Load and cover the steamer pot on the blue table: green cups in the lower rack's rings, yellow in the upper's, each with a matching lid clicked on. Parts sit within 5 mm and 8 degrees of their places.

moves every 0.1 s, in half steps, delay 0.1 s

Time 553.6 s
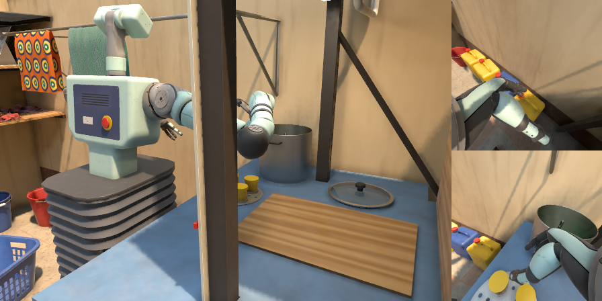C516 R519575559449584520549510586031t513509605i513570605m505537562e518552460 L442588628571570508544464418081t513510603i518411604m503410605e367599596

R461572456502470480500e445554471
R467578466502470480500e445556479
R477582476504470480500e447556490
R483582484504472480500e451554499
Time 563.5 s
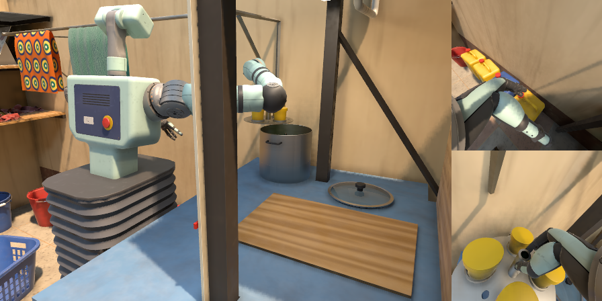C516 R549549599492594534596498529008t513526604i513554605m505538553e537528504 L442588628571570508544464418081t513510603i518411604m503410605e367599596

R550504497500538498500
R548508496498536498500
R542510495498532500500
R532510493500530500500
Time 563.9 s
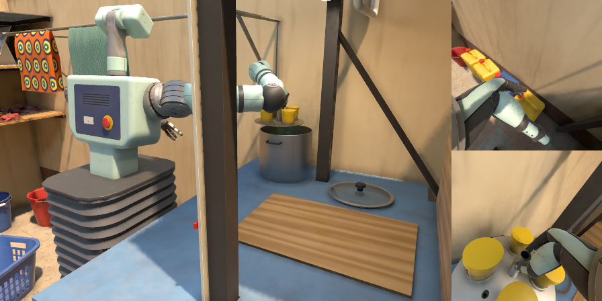C516 R561551599502594535600498501008t513526604i513554605m505538553e537529510 L442588628571570508545464418081t513510603i518411604m503410605e367599596

R524510493500524498500
R515508495498518498500
R507504497498512498500
R500500498500506498500
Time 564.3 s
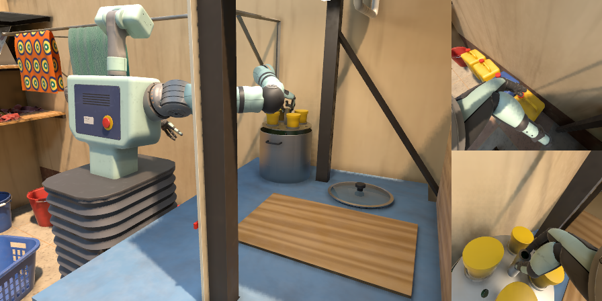C516 R568555598508594534598498482008t513526604i513554605m505538553e537530513 L442588628571570508544464418081t513510603i518411604m503410605e367599596

hold
R495494497500502500500
hold
R494490499
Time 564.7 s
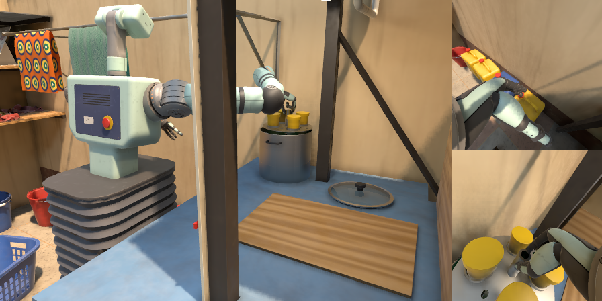C516 R569556598509594534598498479008t513526604i513554605m505538553e537531514 L442588628571570508544464418081t513510603i518411604m503410605e367599596

hold
R494492501
R493492503
R491492504498500500500
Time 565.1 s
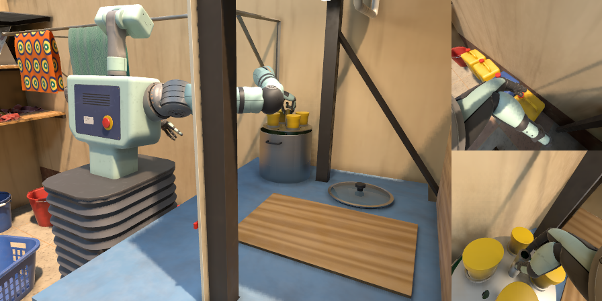C516 R569557598509594534598498479008t513526604i513554605m505538553e537531514 L442588628571570508544464418081t513510603i518411604m503410605e367599596

R489492504496500499500
R489494504
R491494502498500498500
R494496501
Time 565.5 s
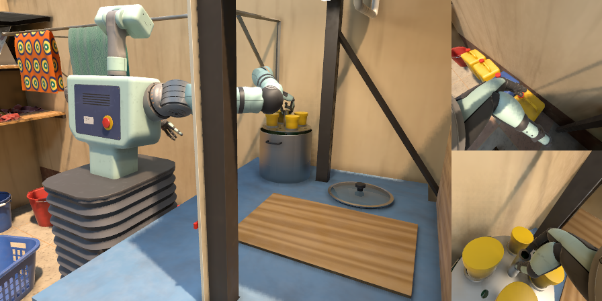C516 R568557599510594532598497479008t513526604i513554605m505538553e536531516 L442588628571570508544464418081t513510603i518411604m503410605e367599596

R494500499
R494506499
R496508499
R497506497
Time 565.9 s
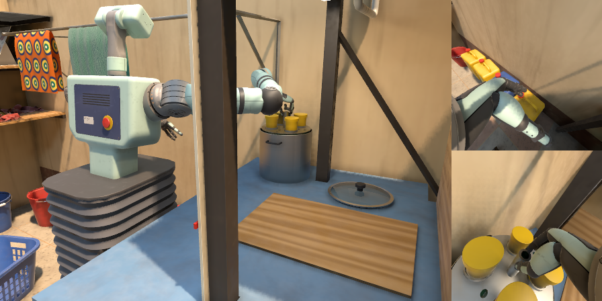C516 R567559600510594531598496479008t513526604i513554605m505538553e536532517 L442588628571570508544464418081t513510603i518411604m503410605e367599596

R495504497
R495498497500500500500
hold
hold
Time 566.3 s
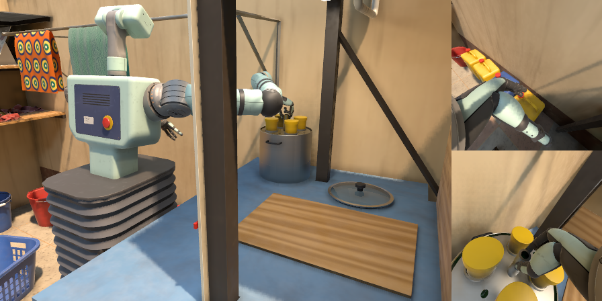C516 R567562600510594531598497479008t513526604i513554605m505538553e536533517 L442588628571570508544464418081t513510603i518411604m503410605e367599596

hold
hold
hold
hold
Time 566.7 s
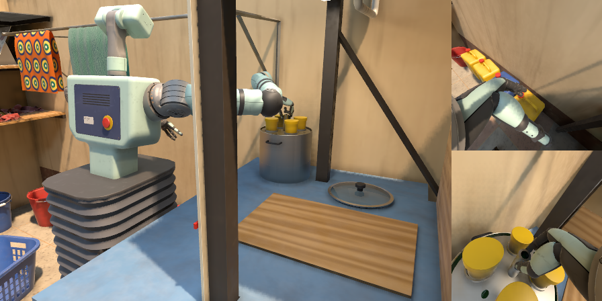C516 R567562600510594531598497479008t513526604i513554605m505538553e536533516 L442588628571570508544464418081t513510603i518411604m503410605e367599596

R495488497
hold
hold
hold
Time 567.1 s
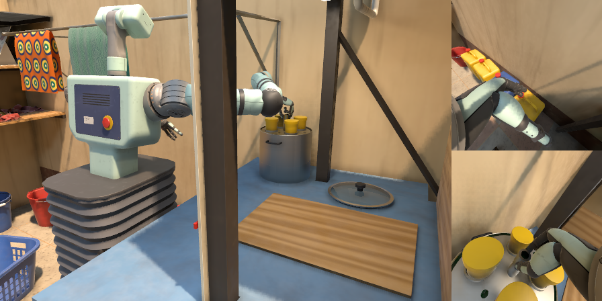C516 R567562600510594531598497479008t513526604i513554605m505538553e536533516 L442588628571570508544464418081t513510603i518411604m503410605e367599596

R496494499
R498498502
R496500499502500498500
R496500499
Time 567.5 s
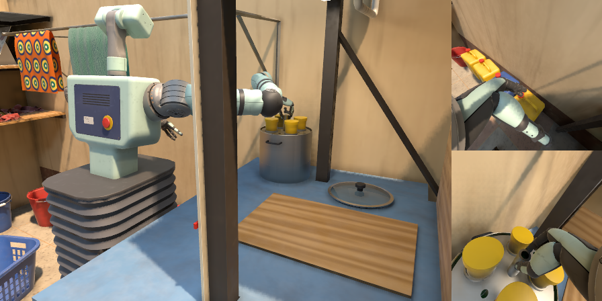C516 R568563600510594531598497479008t513526604i513554605m505538553e536534517 L442588628571570508544464418081t513510603i518411604m503410605e367599596

R497500497
R497502497
R495504497
R494504499
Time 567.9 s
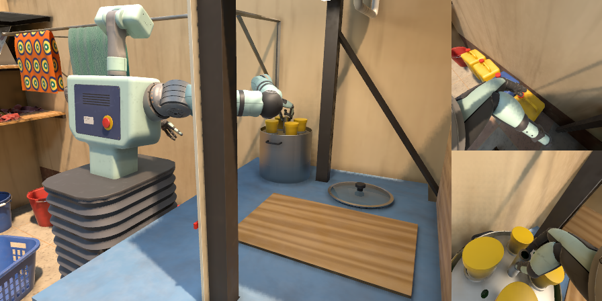C516 R568565600510594532598496479008t513526604i513554605m505538553e536535516 L442588628571570508544464418081t513510603i518411604m503410605e367599596

R496500499
R497494497
hold
hold
